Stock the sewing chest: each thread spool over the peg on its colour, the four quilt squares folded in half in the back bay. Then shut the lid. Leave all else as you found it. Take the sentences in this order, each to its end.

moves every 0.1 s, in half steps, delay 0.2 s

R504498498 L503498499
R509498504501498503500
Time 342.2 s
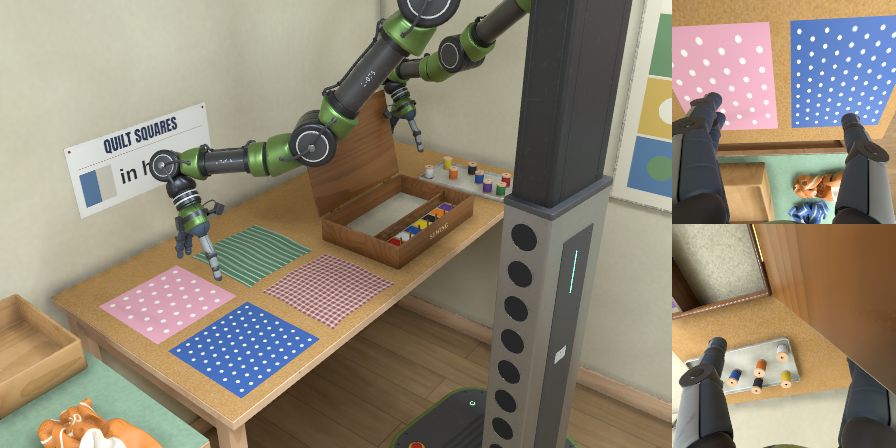C528 R547699758500600500433500574126t500425646i512574647m488574647e583613704 L412699577500600500567500426126t500575645i512426647m488426647e485625579

R521500515504494508500
R530500523507490512500
R534498525508488513500
R535496524508486513500
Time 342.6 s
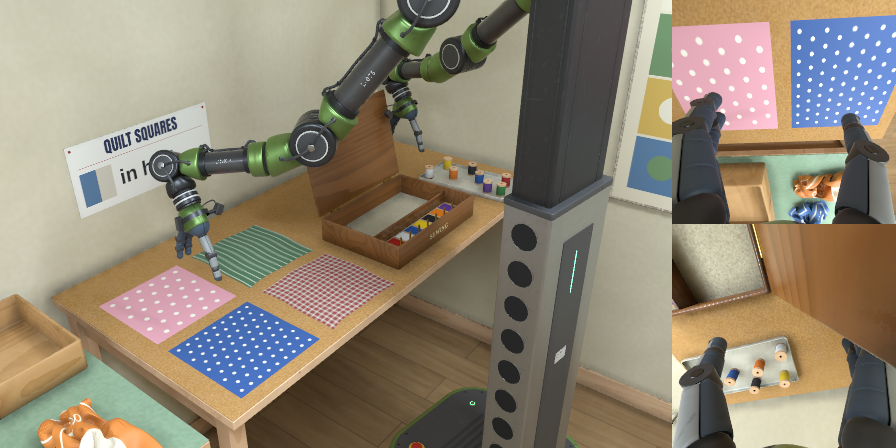C528 R549699759498600501431498573126t500425646i512574647m488574647e584614704 L412700577500600500567500426126t500575645i512426647m488426647e485625579

R533498523508484513500
R528500519508484513500
R526502515509482511500
R520502509509480511500
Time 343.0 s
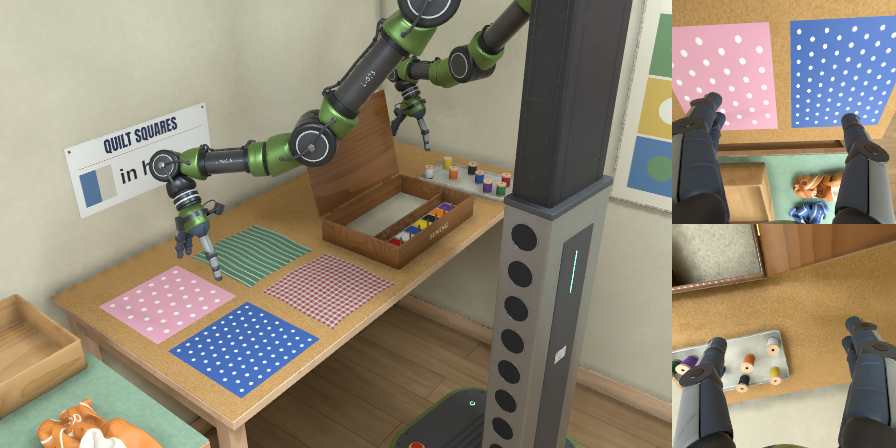C528 R553699763490599505426490567126t500425646i512574647m488574647e590620701 L412699577500600500567500426126t500575645i512426647m488426647e485625579

R518502502508478510500
R514502500508476510500
R514504497508474510500
R515504493506472509500
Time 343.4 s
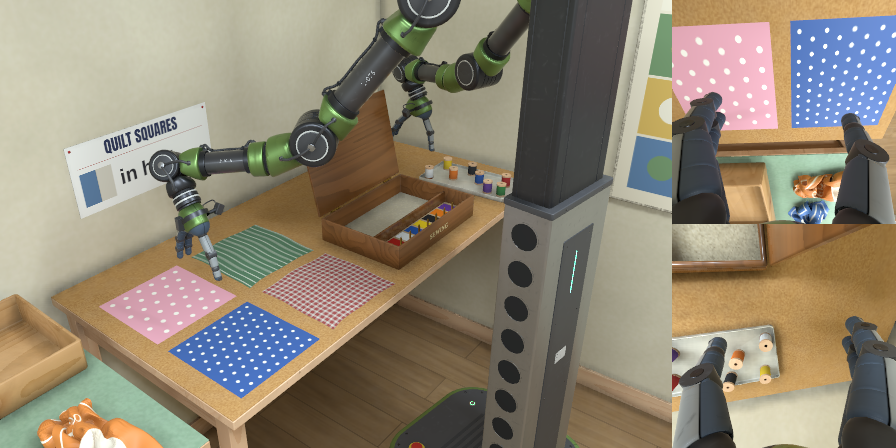C528 R556700765484598508420482558126t500425646i512574647m488574647e594624698 L412699577500600500567500426126t500575645i512426647m488426647e485625579

R515504493506472509500
R515504489506472509500
R515502489507472507500
R516502484507470507500
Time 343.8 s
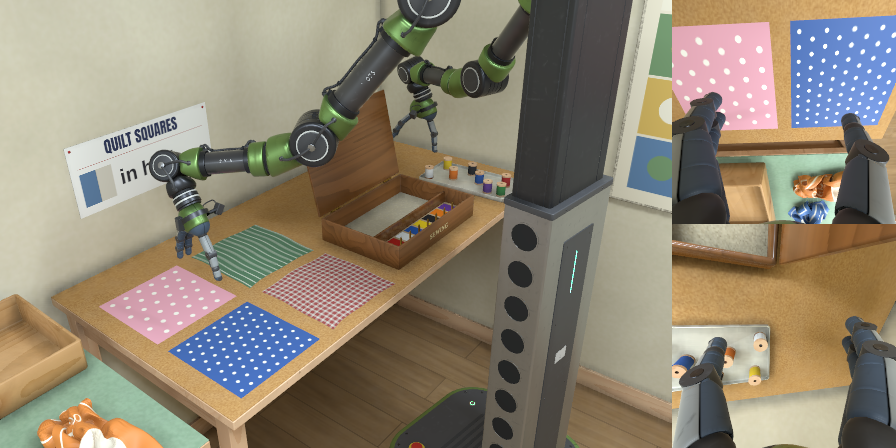C528 R558700764477597508414476544126t500425646i512574647m488574647e597628693 L412699577500600500567500426126t500575645i512426647m488426647e485625579

R517502482507470507500
R519502484508470506500
R520502482508468506500
R521502480507468505500
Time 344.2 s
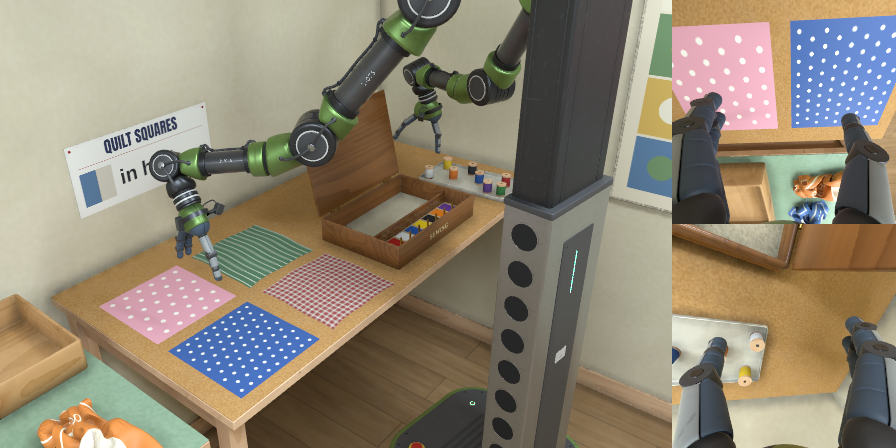C528 R560701762472596508409471529126t500425646i512574647m488574647e601632688 L412699577500600500567500426126t500575645i512426647m488426647e485625579

R522500479507468505500
R523500477508466503500
R524500473508466503500
R525500474507466500500
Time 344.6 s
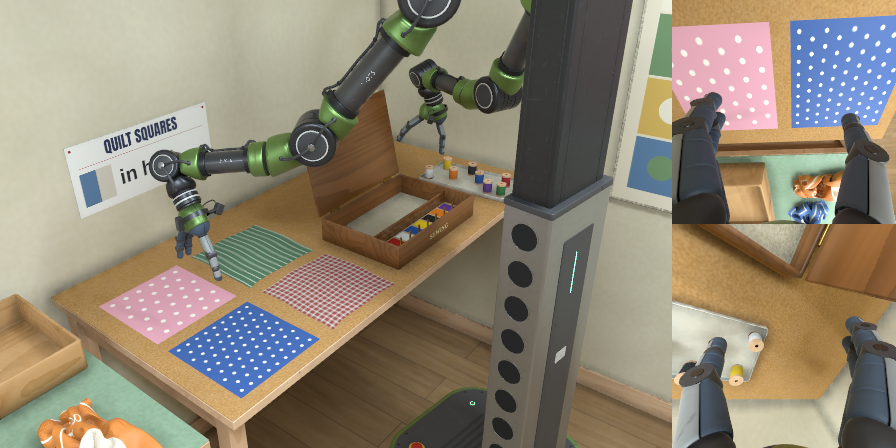C528 R563701759468595506406468511126t500425646i512574647m488574647e605636682 L412699577500600500567500426126t500575645i512426647m488426647e485625579

R528500470507466500500
R528500470508464498500
R529500469508464498500
R530498467508462496500
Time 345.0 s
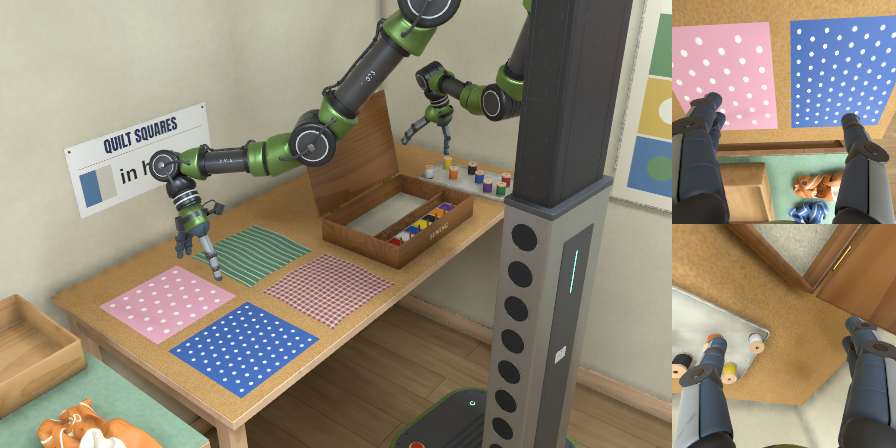C528 R566701755467594504406467491126t500425646i512574647m488574647e609639675 L412699577500600500567500426126t500575645i512426647m488426647e484625579

R533498467508462496500
R534498465506462495500
R537498464506462495500
R537496464507462493500
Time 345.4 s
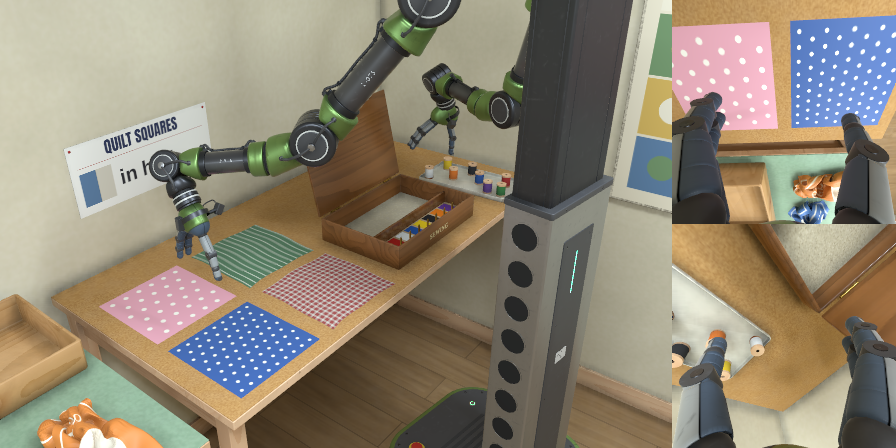C528 R571701750468595501409470470126t500425646i512574647m488574647e613642668 L412699577500600500567500426126t500575645i512426647m488426647e484625579

R539496464508460491500
R540496462507460490500
R540494462508460488500
R543494462508460488500
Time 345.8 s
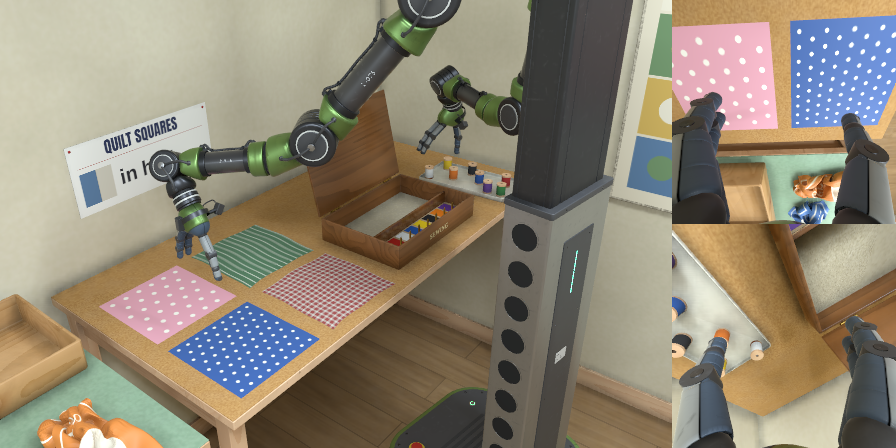C528 R577701744473596498417475450126t500425646i512574647m488574647e617644660 L412699577500600500567500426126t500575645i512426647m488426647e484625579

R545492463507458486500
R548492462507458486500
R548490462509458484500
R550488462508458481500
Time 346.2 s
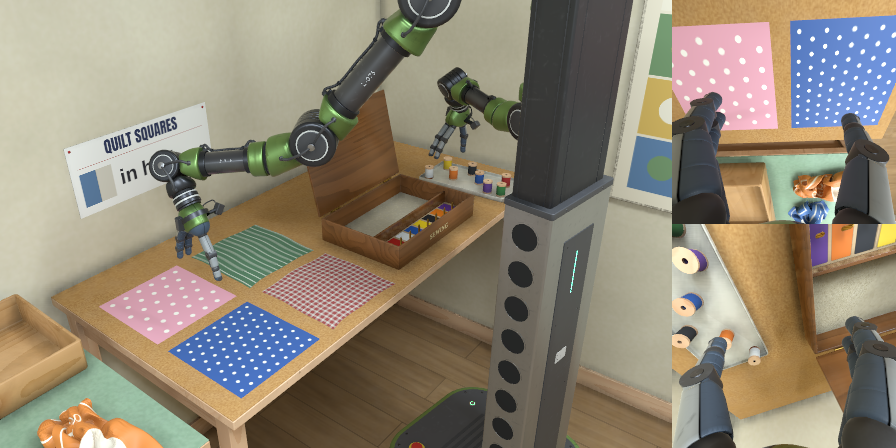C528 R583700738480598497429483432126t500425646i512574647m488574647e621645652 L412699577500600500567500426126t500575645i512426647m488426647e484625579

R550486462508458481500
R551484465509458480500
R551482465507458478500
R544484472507466483500
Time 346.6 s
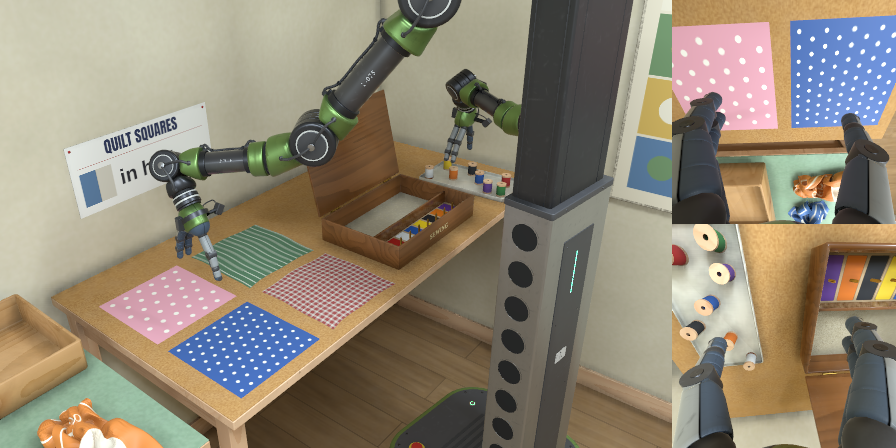C528 R591698732490600498446493416126t500425646i512574647m488574647e626645642 L412699577500600500567500426126t500575645i512426647m488426647e484625579

R529490483503478488500
hold
R507498497
hold
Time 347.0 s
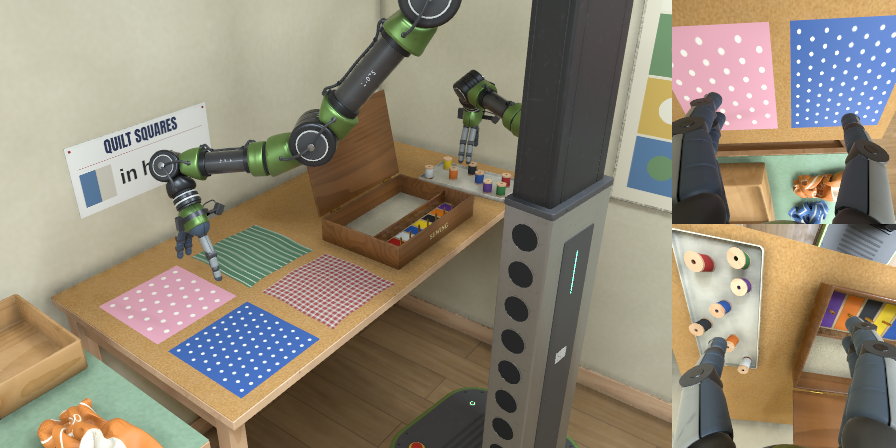C528 R597696728500600500461500408126t500425646i512574647m488574647e630644635 L412699577500600500567500426126t500575645i512426647m488426647e484625579

hold
hold
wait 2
R504500498
hold
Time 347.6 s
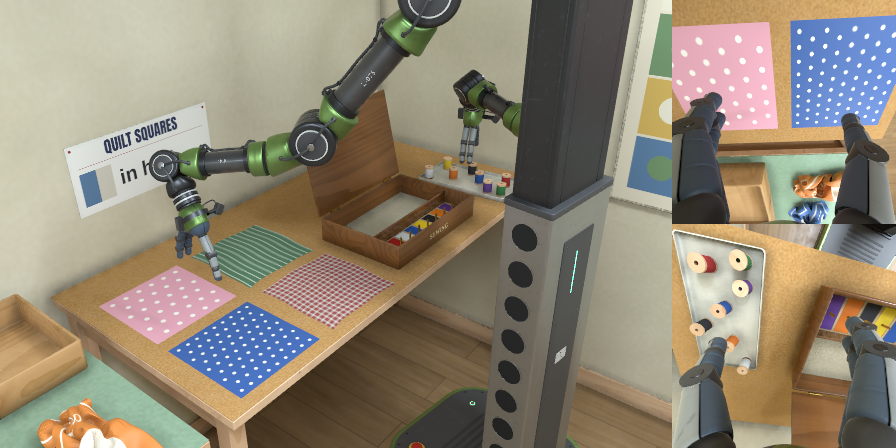C528 R598696727501600500462500407126t500425646i512574647m488574647e630644634 L412699577500600500567500426126t500575645i512426647m488426647e484625579

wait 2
R513500506502502501500t500505500i500495500m500495500
R521502515502504501500t500512500i500488500m500488500
R533506523500506500500i500489500m500489500
R540510530500508500500t500511499i500490499m500490499
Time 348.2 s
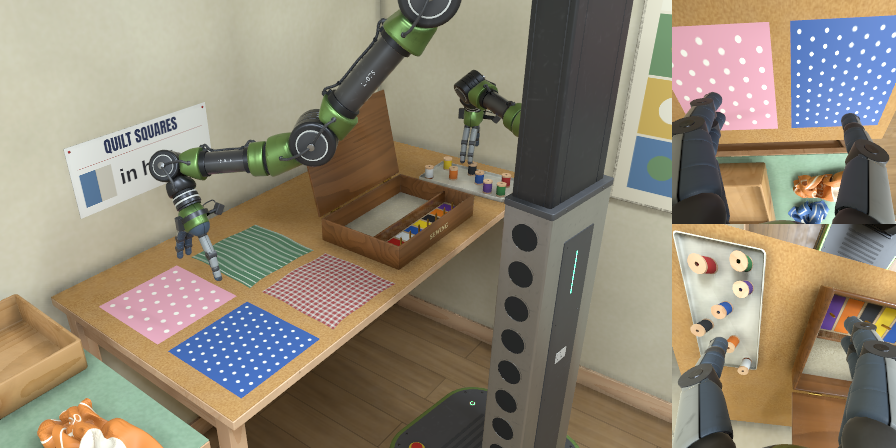C528 R599696728500600501462501408125t500428646i512570647m488570647e630644634 L412699577500600500567500426126t500575645i512426647m488426647e484625579

R545516533500510500500t500511499i500489499m500489499
R545520533500512500500t500511500i500489500m500489500
R543522532500512500500t500512500i500488500m500488500
R541526528500510500500t500513500i500487500m500487500
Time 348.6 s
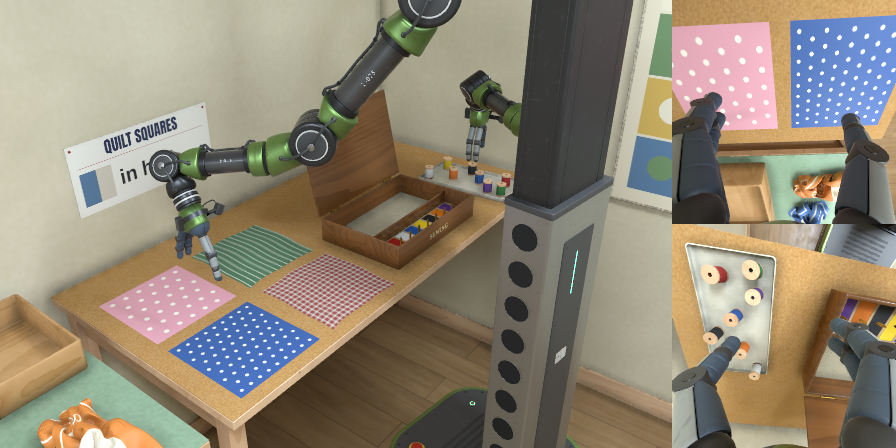C528 R604698732500600500457500410095t500443645i512555646m488555646e628644635 L412699577500600500567500426126t500575645i512426647m488426647e484625579

R538528526500510500500t500512500i500488500m500488500
R535530524500510500500t500504500i500497500m500497500
R531534521500510500500t500515498i500489499m500489499
R528538519500510500500t500503500i500498500m500498500
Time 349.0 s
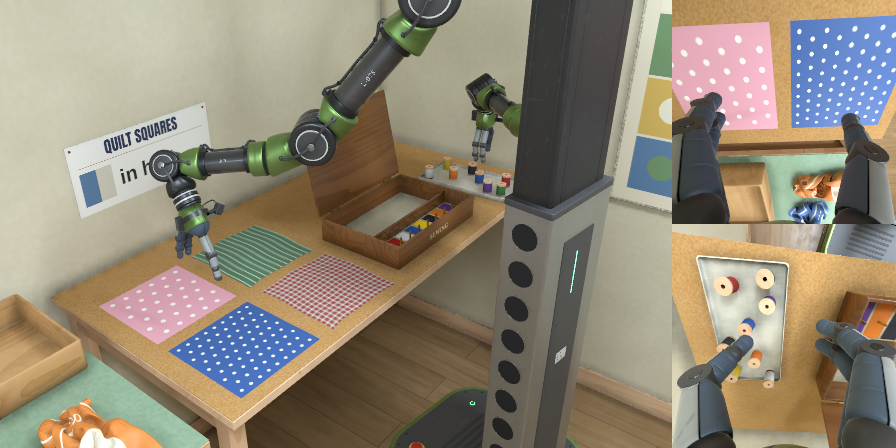C528 R610702737500600500452500412066t500458645i512541647m488541647e626645638 L412699577500600500567500426126t500575645i512426647m488426647e484625579

R525544517502510501500t500516498i500487499m500487499
R523548516500508500500t500497501i500500501m500500501
R518546512500506500500
R514538507500506500500
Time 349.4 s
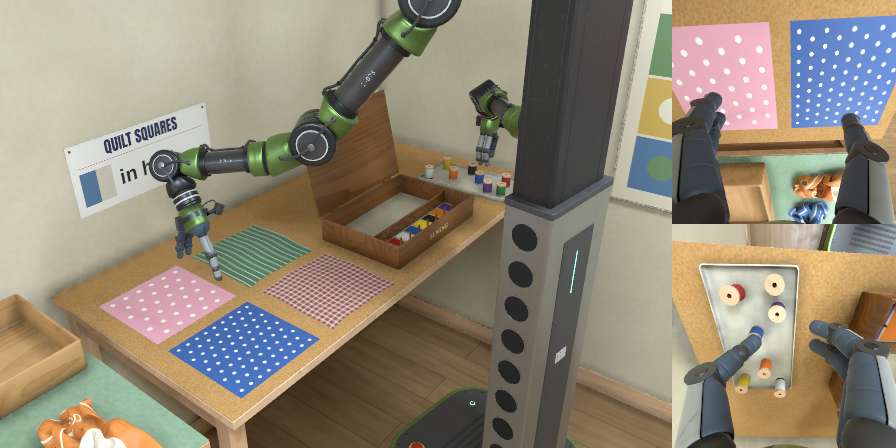C528 R615708740500600500447500415047t500469645i512533646m488533646e625645641 L412699577500600500567500426126t500575645i512426647m488426647e484625579

R509524504
hold
hold
hold
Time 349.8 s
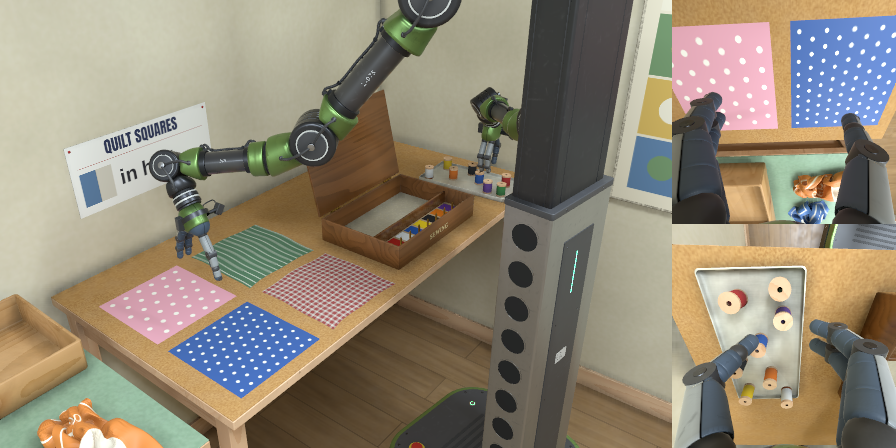C528 R616714742500600500445500417057t500462646i512536647m488536647e625645643 L412699577500600500567500426126t500575645i512426647m488426647e484625579

hold
R501508498
R501516498
R503528499
R503538499
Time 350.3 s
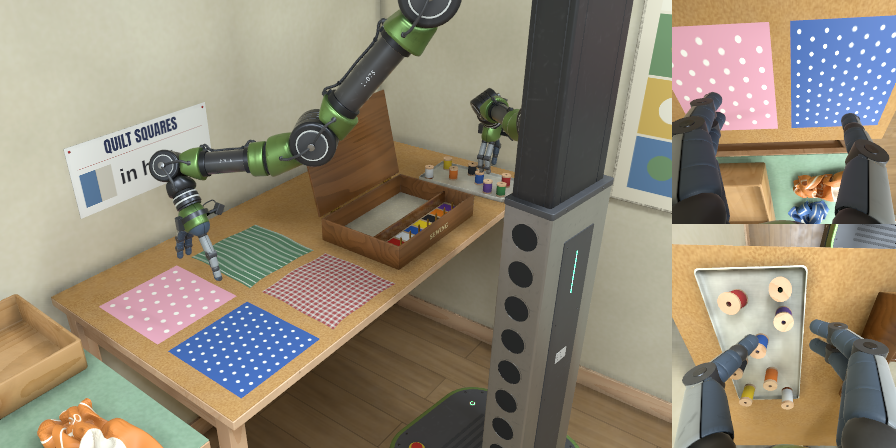C528 R616715742500600500444500417057t500462646i512536647m488536647e625645643 L412699577500600500567500426126t500575645i512426647m488426647e484625579

R502544501
R501548498
R501548498
R501546498
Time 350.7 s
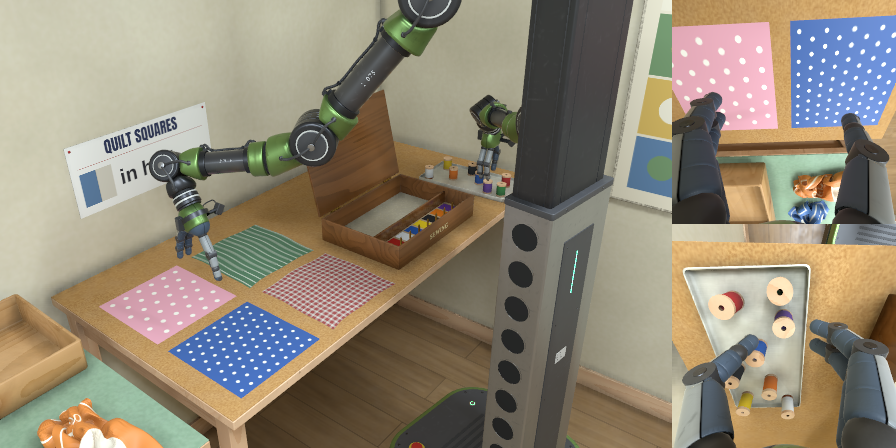C528 R616721742500600500444500417057t500462646i512536647m488536647e624645645 L412699577500600500567500426126t500575645i512426647m488426647e484625579

R502540501
R502532501
R503520499
hold
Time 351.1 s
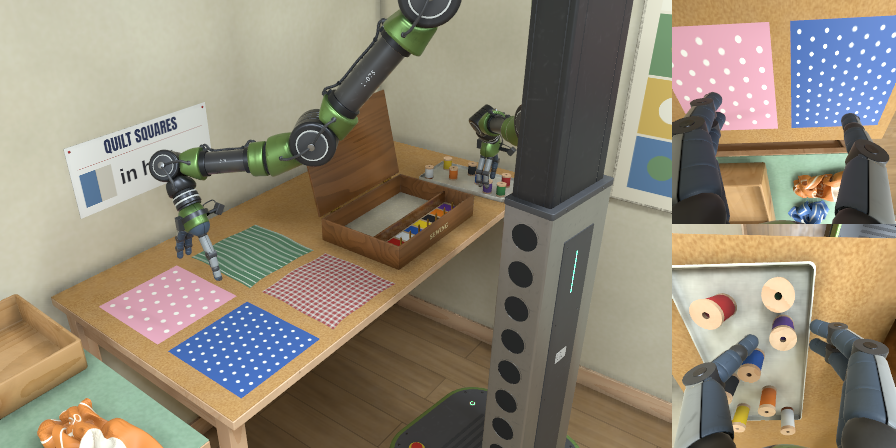C528 R616728742500600500445500417057t500462646i512536647m488536647e624645647 L412699577500600500567500426126t500575645i512426647m488426647e484625579

hold
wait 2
Rt500505500i500494500m500494500
hold
Rt500505500
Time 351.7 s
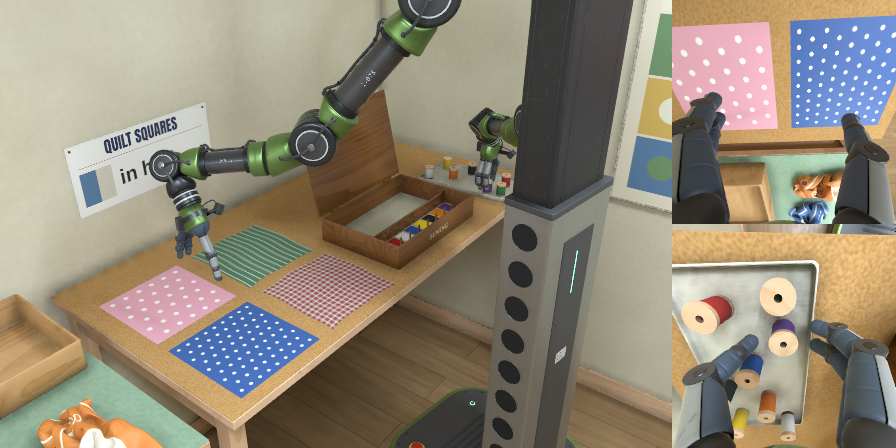C528 R616730742500600500444500417057t500462646i512536647m488536647e624645647 L412699577500600500567500426126t500575645i512426647m488426647e484625579

Rt500505500i500494500m500494500
Rt500505500i500494500m500494500
Rt500505500i500494500m500494500
Rt500506500i500494500m500494500
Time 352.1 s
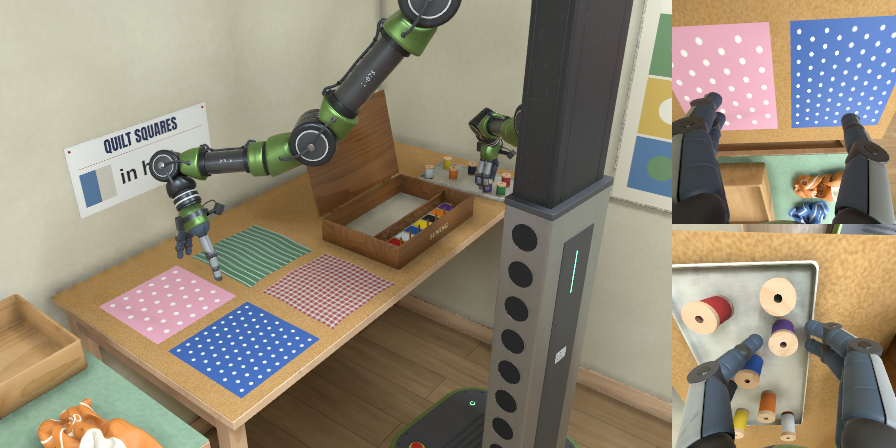C528 R616730742500600500444500417045t500468646i512530647m488530647e624645647 L412699577500600500567500426126t500575645i512426647m488426647e484625579

Rt500506500i500494500m500494500
Rt500506500i500494500m500494500
Rt500506500i500494500m500494500
Rt500506500i500494500m500494500
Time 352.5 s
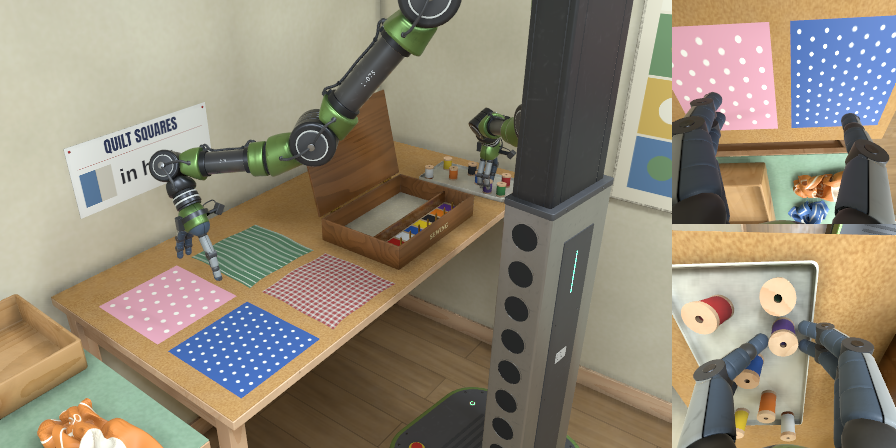C528 R616730742500600500444500417031t500475646i512523647m488523647e624645647 L412699577500600500567500426126t500575645i512426647m488426647e484625579

Rt500502499i500498499m500498499
Rt500505498i500496498m500495498
Rt500510496i500493497m500492497
Rt500512496i500491497m500490497
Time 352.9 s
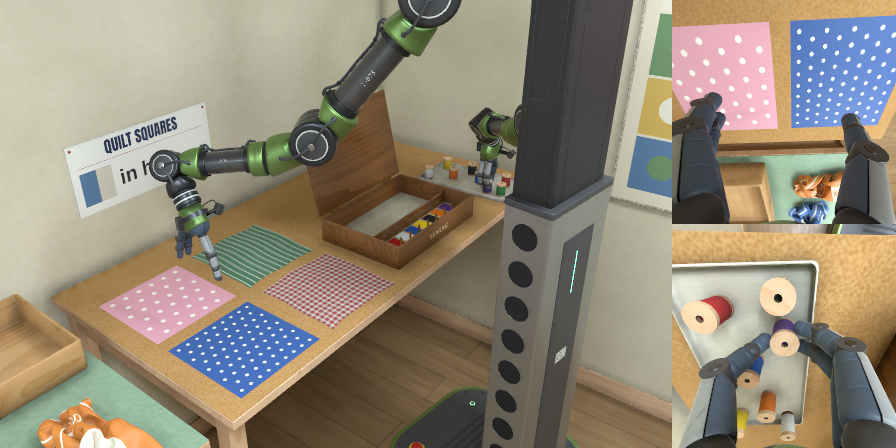C528 R616730742500600500444500417024t500478646i512519648m488520648e624645647 L412699577500600500567500426126t500575645i512426647m488426647e484625579

hold
Rm500490496
hold
hold
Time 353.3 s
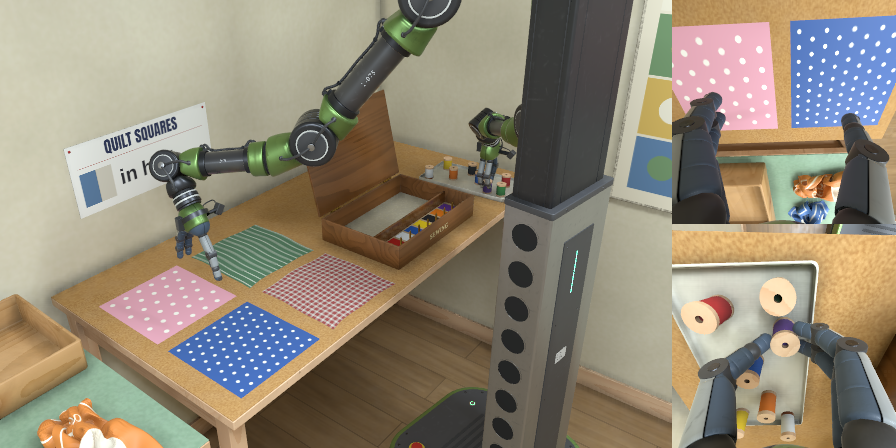C528 R616730742500600500444500417023t500479645i512518647m488519647e624645647 L412699577500600500567500426126t500575645i512426647m488426647e484625579

R501486498
R501468498500498500500
R501446498500496500500
R501432498500494500500
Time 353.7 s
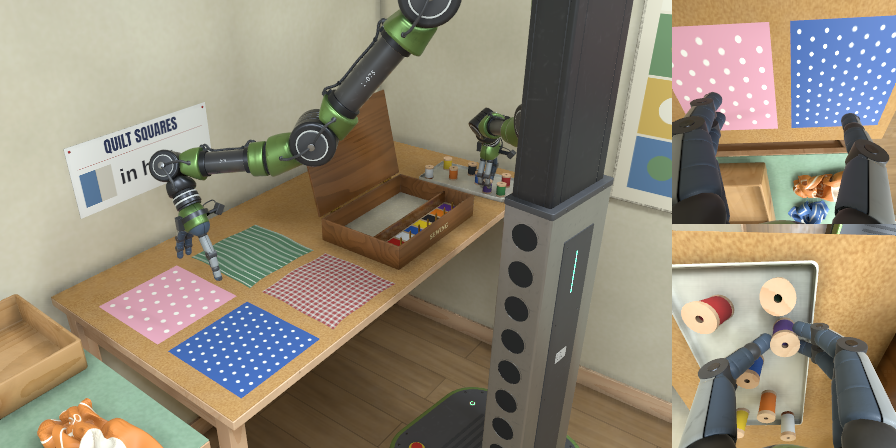C528 R616730742500600500444500417022t500479645i512518647m488519647e624645647 L412699577500600500567500426126t500575645i512426647m488426647e484625579

R498426496500486500500
R492426490500480500500
R481430475500472500500
R468436461500466500500
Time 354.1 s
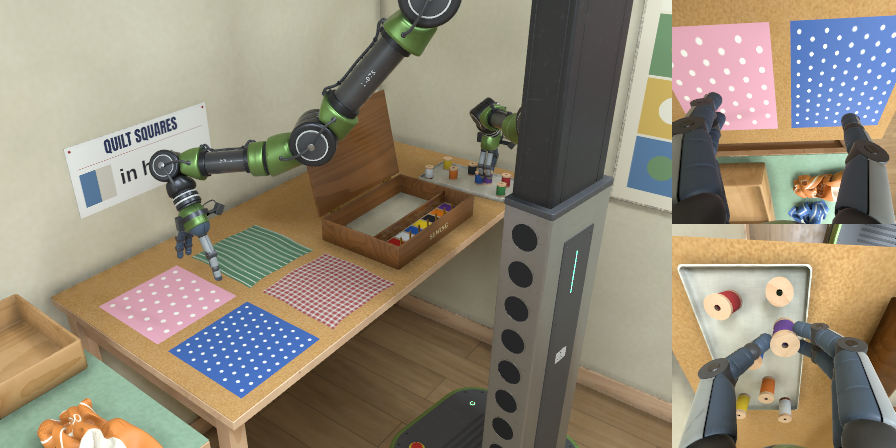C528 R616720741500600500447500415022t500479645i512518647m488519647e625645644 L412699577500600500567500426126t500575645i512426647m488426647e484625579

R457448449500462500500
R452460443500460500500
R450474442499460502500
R450486442499458502500
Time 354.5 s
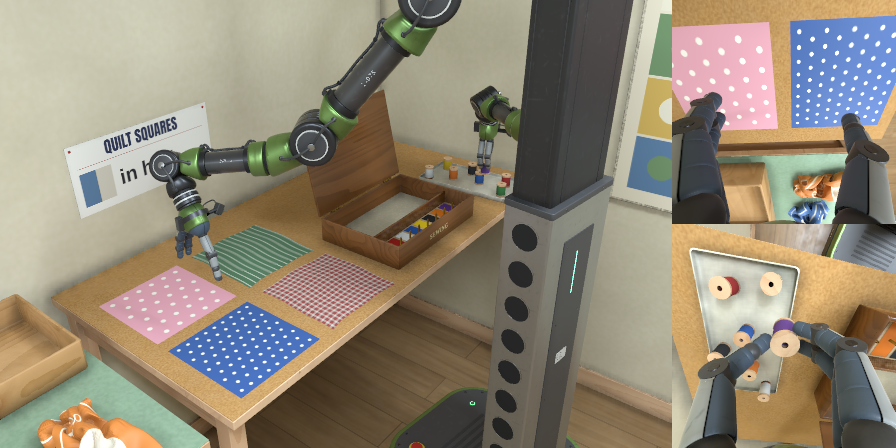C528 R611709735501600500465500406022t500479645i512518647m488519647e627644634 L412699577500600500567500426126t500575645i512426647m488426647e484625579

R451492444499458502500
R450496446499458502500
R448496445501458503500
R451498444499460502500
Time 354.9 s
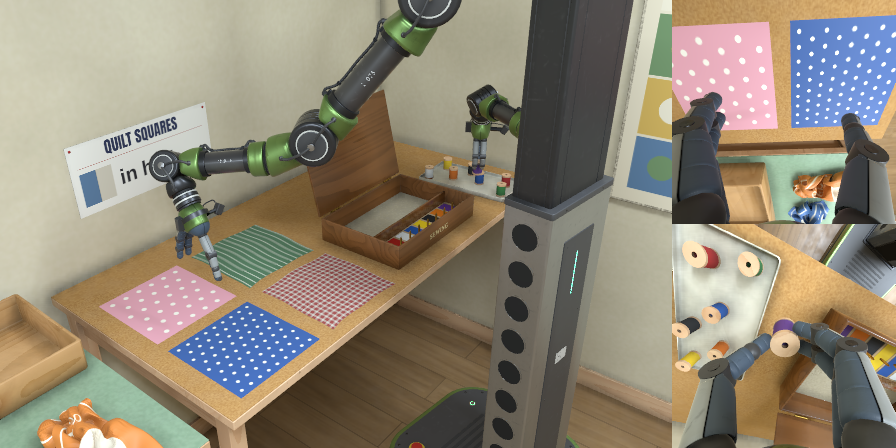C528 R603706727501600500485500401022t500479645i512518647m488519647e630643629 L412699577500600500567500426126t500575645i512426647m488426647e484625579

R465498459502470501500
R483500476500484500500
hold
R499500497499498502500
